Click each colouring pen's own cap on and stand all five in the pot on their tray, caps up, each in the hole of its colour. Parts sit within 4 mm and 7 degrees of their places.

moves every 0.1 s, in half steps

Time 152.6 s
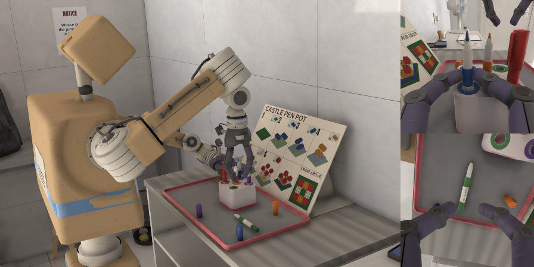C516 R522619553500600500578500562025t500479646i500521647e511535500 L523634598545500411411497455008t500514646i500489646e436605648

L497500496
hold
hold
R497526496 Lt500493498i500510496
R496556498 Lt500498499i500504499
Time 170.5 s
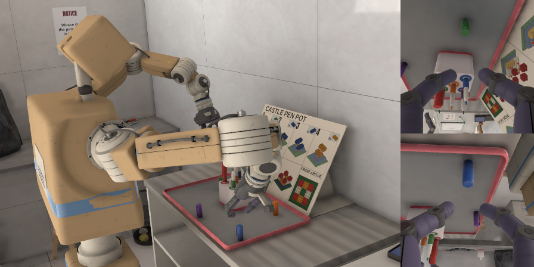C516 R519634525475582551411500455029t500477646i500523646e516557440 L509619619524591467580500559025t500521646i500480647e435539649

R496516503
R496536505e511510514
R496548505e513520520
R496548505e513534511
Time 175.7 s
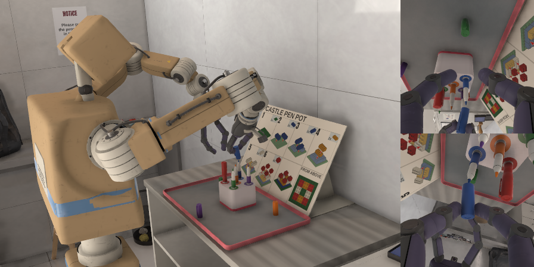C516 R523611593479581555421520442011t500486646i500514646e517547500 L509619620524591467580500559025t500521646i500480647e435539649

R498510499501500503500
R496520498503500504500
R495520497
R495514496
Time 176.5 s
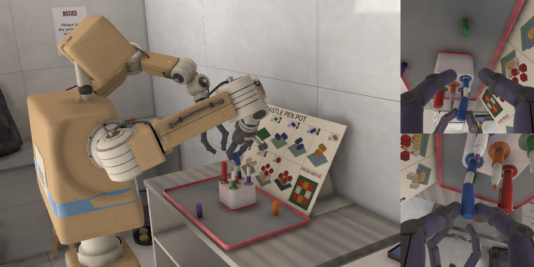C516 R523617594478580556421519442011t500486646i500514646e519551500 L509619619524591467580500559025t500521646i500480647e435539649

R506500505499498502500
R507500504496500505500
R505500503492500512500
R502502501487500518500
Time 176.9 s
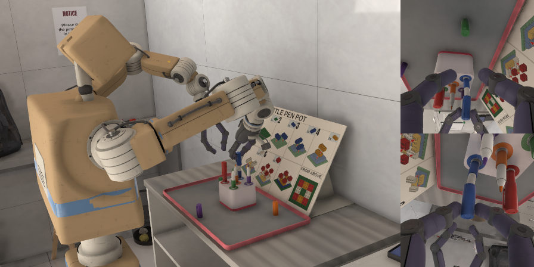C516 R525617595473581552420511441011t500486646i500514646e517552505 L509619619524591467580500559025t500521646i500480647e435539649

R500504500486500520500
R498502499488500516500
R496500498493500510500
hold
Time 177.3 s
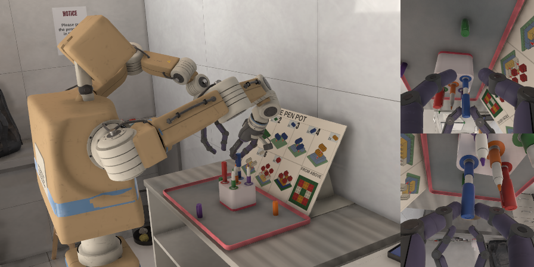C516 R525618595464581546420499440011t500486646i500514646e513554514 L509619620524591467580500559025t500521646i500480647e435539649

hold
R498496495
R498498495
R497506496
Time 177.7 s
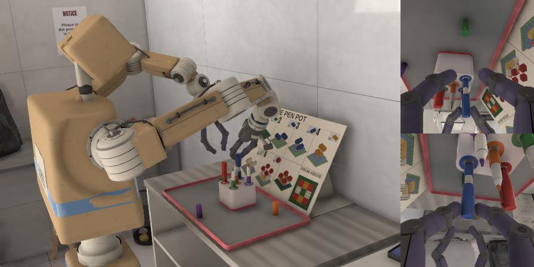C516 R525618595464581546420499440011t500486646i500514646e513554514 L509619620524591467580500559025t500521646i500480647e435539649

R497512496
R497514496
R498512495
R498506495
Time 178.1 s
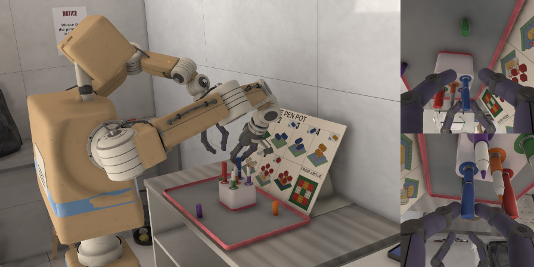C516 R525622595464581546420499440011t500486646i500514646e513556514 L509619620524591467580500559025t500521646i500480647e435539649

R497500496
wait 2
Rt500506498i500491497
Rt500502499i500497499
Rt500499500i500501500
Rt500497500i500503500
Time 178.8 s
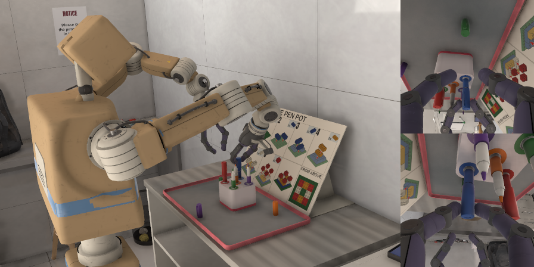C516 R525622595464581546420499440013t500485646i500515646e513556514 L509619620524591467580500559025t500521646i500480647e435539649

Rt500496500i500504500
hold
Rt500497500
Rt500498500
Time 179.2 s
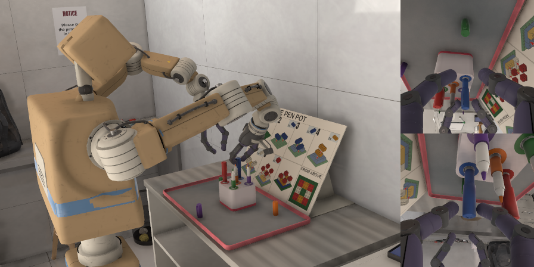C516 R525622595464581546420499440021t500481646i500519646e513556514 L509619620524591467580500559025t500521646i500480647e435539649

R497494496501500498500t500498500i500501500
R497476496499500497500
R495458496497500496500
R495468496
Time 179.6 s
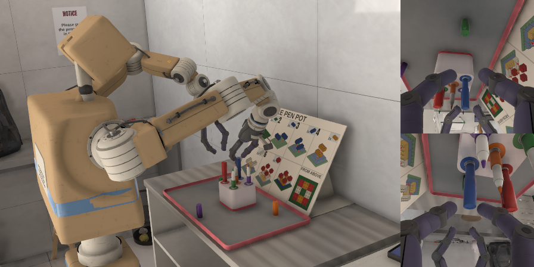C516 R525617595466582546420500440023t500480646i500520646e512553514 L509619620524591467580500559025t500521646i500480647e435539649

hold
hold
hold
Rt500505500i500496500
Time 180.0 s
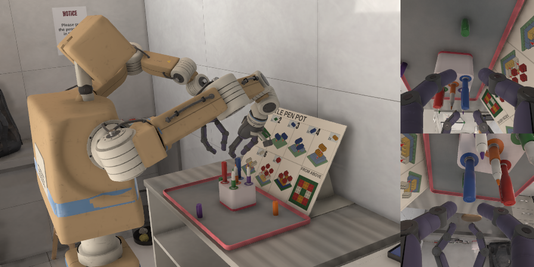C516 R525616595466582545420500440023t500480646i500520646e512552514 L509619620524591467580500559025t500521646i500480647e435539649

hold
Rt500505500i500496500
Rt500505500i500496500
Rt500505500i500496500
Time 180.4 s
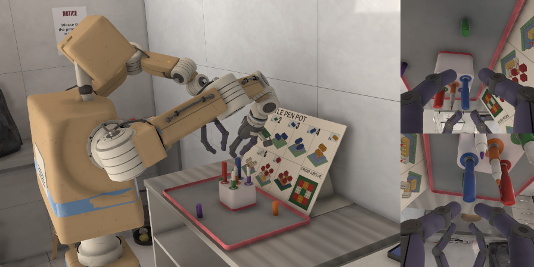C516 R525616595466582545420500440013t500485646i500516646e512552514 L509619620524591467580500559025t500521646i500480647e435539649

Rt500505500i500496500
Rt500505500i500496500
Rt500505500i500496500
Rt500505500i500496500
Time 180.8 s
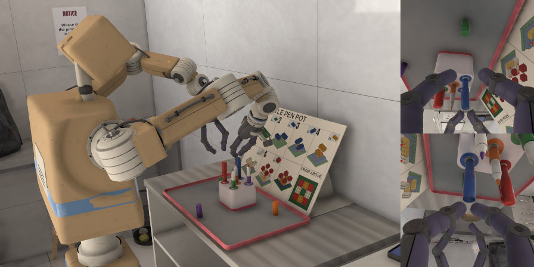C516 R525616595466582545420500440003t500492646i500511646e512552514 L509619620524591467580500559025t500521646i500480647e435539649

Ri500495500
Ri500495500
R496504494i500495500
R497510492t500508496i500489495
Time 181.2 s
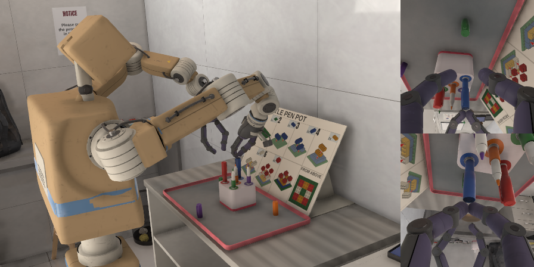C516 R525617595466582545420500440000t500494646i500508647e512552514 L509619620524591467580500559025t500521646i500480647e435539649

R497518492t500505498i500495497
R498526495t500506498i500496498
R497530496t500516492i500481490
R497534496t500527484i500468480
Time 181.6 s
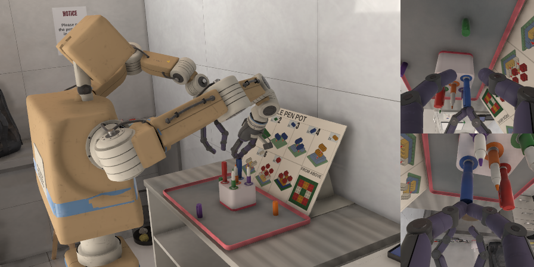C516 R525618594466582546420501440000t500493647i500505644e513553513 L508619619524591467580500559025t500521646i500480647e435539649

Rt500533478i500461472
R498530495i500462473
R495518496i500463474
R495506496
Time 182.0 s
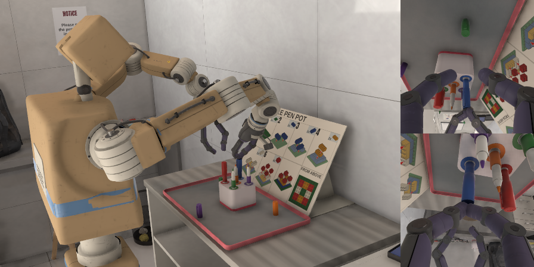C516 R525618595466582547420501440000t500495646i500504643e513554513 L509619620524591467580500559025t500521646i500480647e436539649

R495494496
R494486495
R494484495
Rt500530480
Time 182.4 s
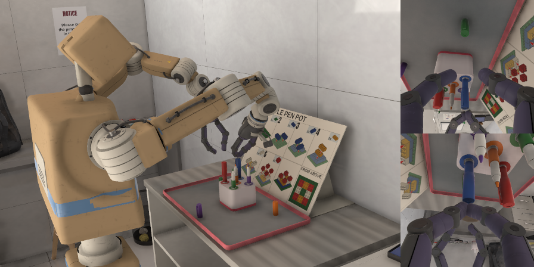C516 R525616594466582545420500440000t500495646i500504644e512552513 L509619620524591467580500559025t500521646i500480647e435539649

hold
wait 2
Rt500520487i500474484
Rt500498497i500498498
Rt500483500i500517503
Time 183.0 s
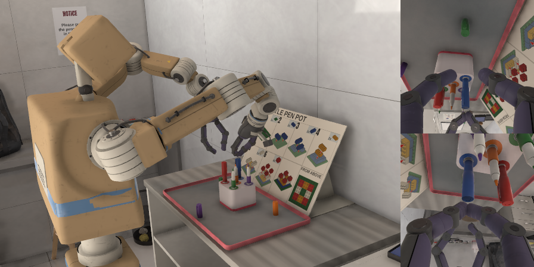C516 R525616594466582545420500440000t500493646i500504644e512552513 L509619620524591467580500559025t500521646i500480647e435539649

Rt500482500i500521503
Ri500519503
hold
Rt500499500i500503500
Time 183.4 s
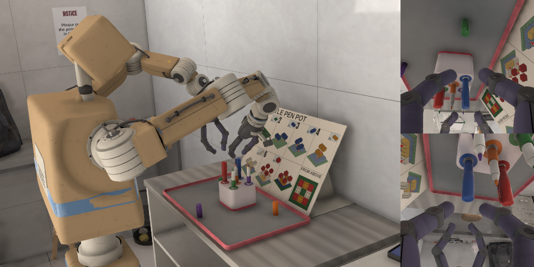C516 R525616594466582545420500440030t500476646i500523646e512552513 L509619620524591467580500559025t500521646i500480647e435539649

R497500496
R497512496
R496522498
R496526498t500501500i500499500
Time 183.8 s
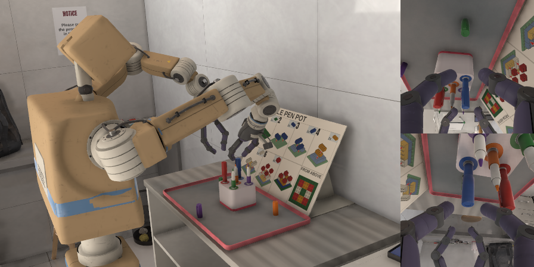C516 R525619595466582545420500440031t500476646i500524646e512553514 L509619620524591467580500559025t500521646i500480647e435539649

R497522496
R497512496
hold
R495498496
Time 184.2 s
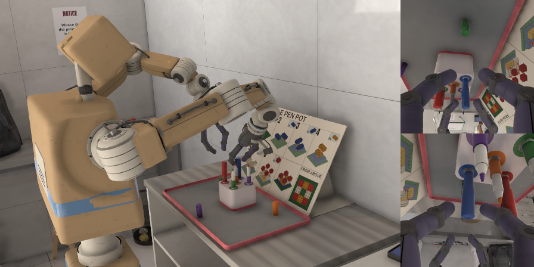C516 R525622595466582545420500440029t500477646i500523646e513555514 L509619620524591467580500559025t500521646i500480647e435539649

hold
hold
Rt500504500i500496500
hold
Rt500504500i500496500
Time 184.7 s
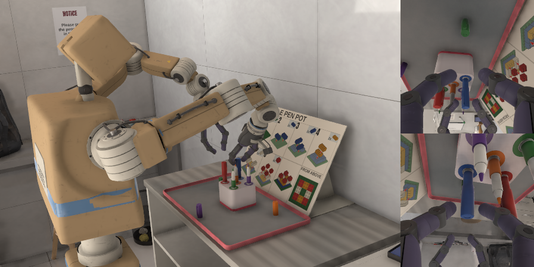C516 R525622595466582545420500440024t500480646i500520646e513555513 L509619620524591467580500559025t500521646i500480647e435539649

Rt500504500i500496500
Rt500504500i500496500
Rt500504500i500496500
Rt500504500i500496500
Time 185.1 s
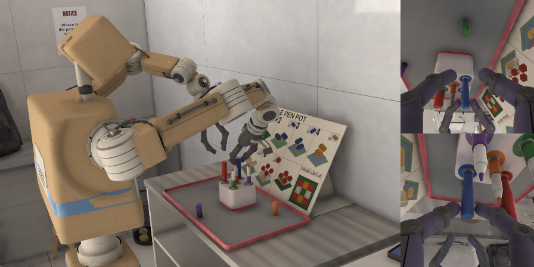C516 R525622595466582545420500440015t500485646i500516646e513555513 L509619620524591467580500559025t500521646i500480647e435539649

Rt500504500i500496500
Rt500501499i500498499
Rt500504498i500493497
Rt500507497i500488495
Rt500508497i500488495
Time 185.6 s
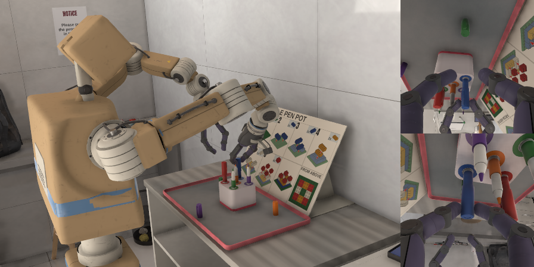C516 R525622595466582545420500440013t500485646i500515646e513555513 L509619620524591467580500559025t500521646i500480647e435539649

R497496496
R497490496
R497486496t500508497
R497488496
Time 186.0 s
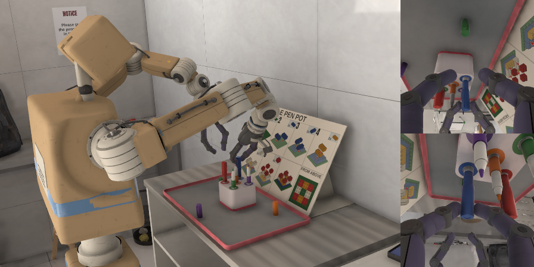C516 R525621595466582545420500440011t500486645i500514646e513554513 L509619620524591467580500559025t500521646i500480647e435539649

hold
hold
hold
R497504496
R497510496
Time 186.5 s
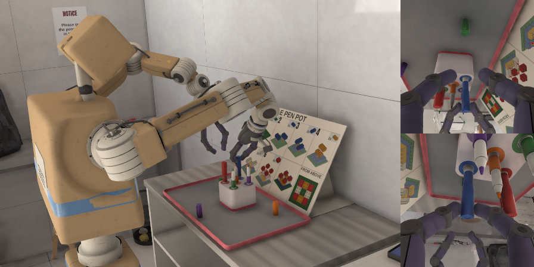C516 R525621595466582545420500440011t500486645i500514646e513554514 L509619620524591467580500559025t500521646i500480647e435539649

R498508495
hold
R497498496
hold
Rt500506498i500492497
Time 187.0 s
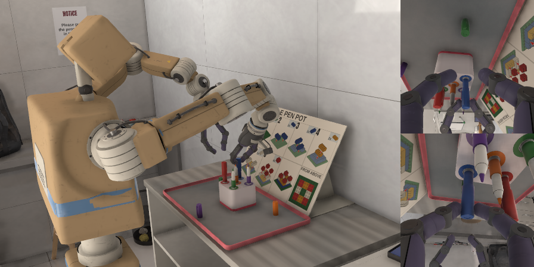C516 R525622595466582545420500440011t500486645i500514646e513555514 L509619620524591467580500559025t500521646i500480647e435539649

Rt500502499i500497499
Rt500499500i500501500
Rt500497500i500503500
Rt500495500i500505500
Rt500492500i500507500
Rt500494500
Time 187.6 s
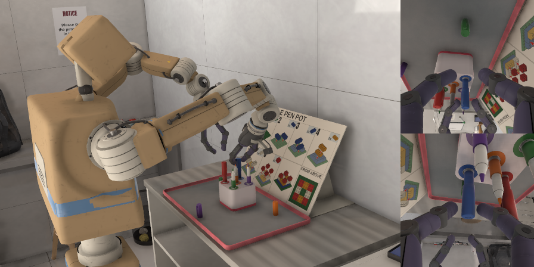C516 R525622595466582545420500440024t500479646i500520646e513555514 L509619620524591467580500559025t500521646i500480647e435539649

hold
R497494496
R497480496
R500464491500502500500
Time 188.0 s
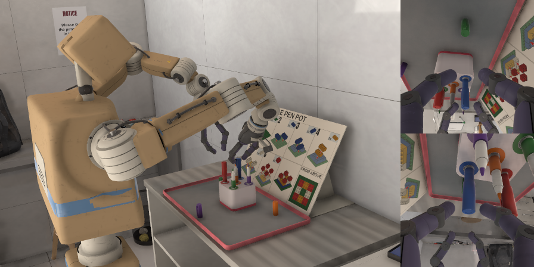C516 R525620595466582545420500440029t500477646i500523646e513554514 L509619620524591467580500559025t500521646i500480647e435539649

R511458472496514498500
R526460451490526497500
R540478433487534498500
R544498424486540497500
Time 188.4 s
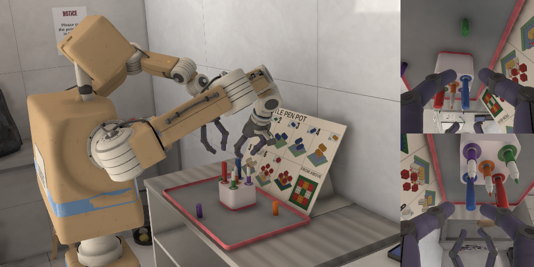C516 R532614584477586546409498458029t500477646i500523646e516548504 L509619620524591467580500559025t500521646i500480647e435539649

R547514423487542496500i500500501
R546524424488542497500e520500441
R541536429490540497500e517508446
R541544431493538496500
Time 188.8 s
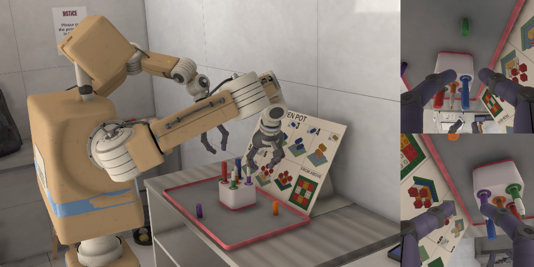C516 R543621568493590543401498488029t500477646i500523647e521548490 L509619619524591467580500559025t500521646i500480647e435539649

R537552438493534496500
R532556449495528497500
R517548470497518496500
R503536488
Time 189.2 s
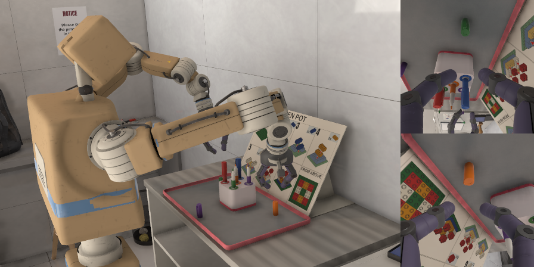C516 R549632559502591541400500506029t500477646i500523647e524553482 L509619619524591467580500559025t500521646i500480647e435539649

R497520496
R498504499500500500500
hold
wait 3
R497496501
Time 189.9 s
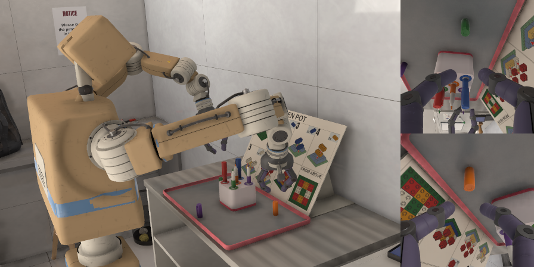C516 R549634559502591541400500506029t500477646i500523647e524555482 L509619619524591467580500559025t500521646i500480647e435539649

hold
R496496500
hold
hold
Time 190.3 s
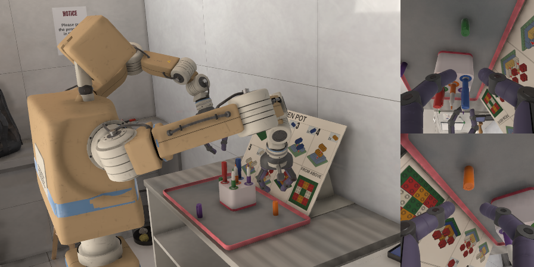C516 R549634560502591541400500506029t500477646i500523647e524555482 L509619619524591467580500559025t500521646i500480647e435539649

hold
R498516499
R497536501
R495550502
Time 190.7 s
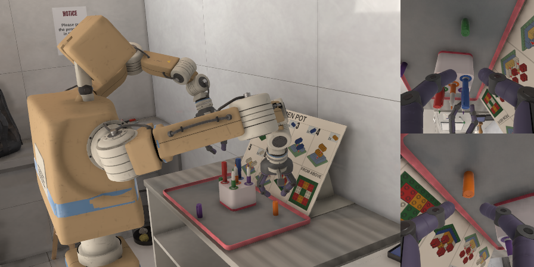C516 R548639560502591541400500506029t500477646i500523647e525558482 L509619619524591467580500559025t500521646i500480647e435539649

R495550502
R496536500
R498520499
R499508497
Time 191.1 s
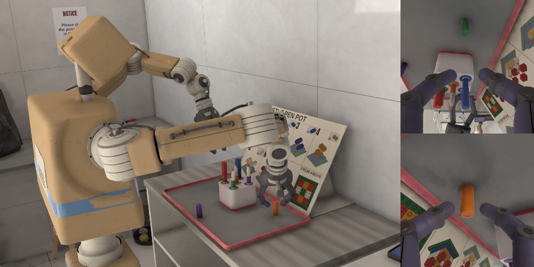C516 R548647560502591541400500506029t500477646i500523647e525563483 L509619619524591467580500559025t500521646i500480647e435539649

hold
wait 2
Rt500504501i500494500
hold
Rt500504500i500494499
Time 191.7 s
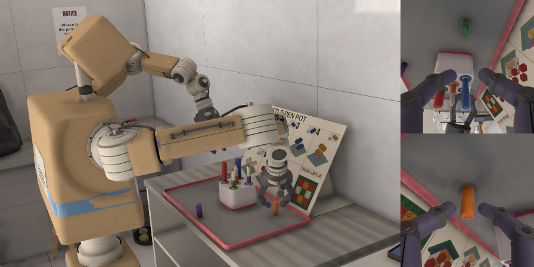C516 R548647560502591541400500506023t500480646i500519647e525563483 L509619619524591467580500559025t500521646i500480647e435539649

Rt500506500i500494500
Rt500506500i500494500
Rt500505500
Rt500501499i500498499
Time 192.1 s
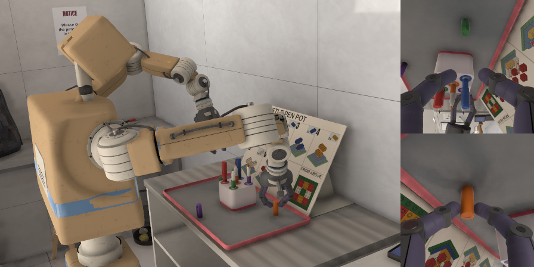C516 R548647560502591541400500506013t500485647i500515647e525563483 L509619619524591467580500559025t500521646i500480647e435539649

Rt500504498i500493497
Rt500508497i500488495
Rt500509496i500487494
hold
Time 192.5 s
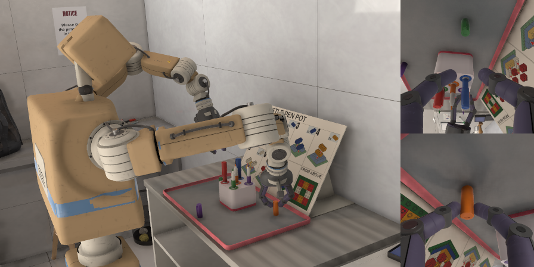C516 R548647560502591541400500506011t500485646i500514646e525563483 L509619619524591467580500559025t500521646i500480647e435539649

Rt500509497i500487495
R496486498t500509497
R496466498
R491442505500496500500
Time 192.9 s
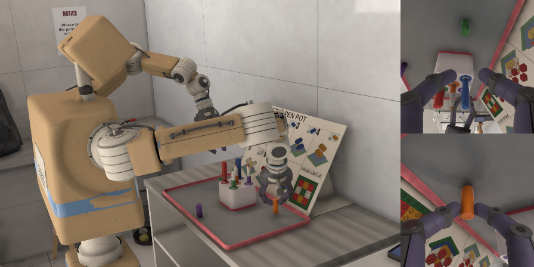C516 R548644560502591541400500506011t500486646i500514646e525561483 L509619619524591467580500559025t500521646i500480647e435539649

R480420513499490497500e489448508
R472406522501486494500
R464402529501482494500
R456406536501478494500
